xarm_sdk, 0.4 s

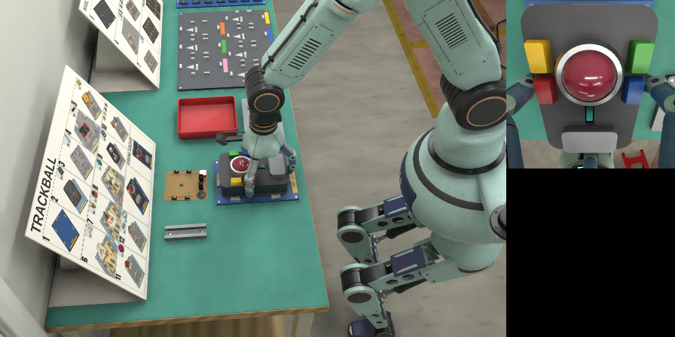R 394 52 36, 0 0 -100, -38 -92 1, 114, tips 0 -68 147, 55 33 147, -55 31 147. Base. Camera 385 809 972, 3 -63 -78, -100 -5 1
arm.set_servo_cartesian([393.7, 51.7, 35.8, 179.7, 0.1, -22.4])
arm.set_gripper_position(681)
arm.move_thumb(0.0, -67.9, 147.3)
arm.move_index(55.1, 33.1, 146.7)
arm.move_middle(-54.7, 30.6, 147.0)
base.move(0.0, 0.0, 0.0)

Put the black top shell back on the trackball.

arm.set_servo_cartesian([394.3, 51.9, 35.5, 179.8, 0.0, -22.5])
arm.set_gripper_position(798)
arm.move_thumb(0.0, -76.5, 146.3)
arm.move_index(64.8, 37.3, 146.6)
arm.move_middle(-64.6, 36.9, 146.9)
base.move(0.0, 0.1, 0.0)
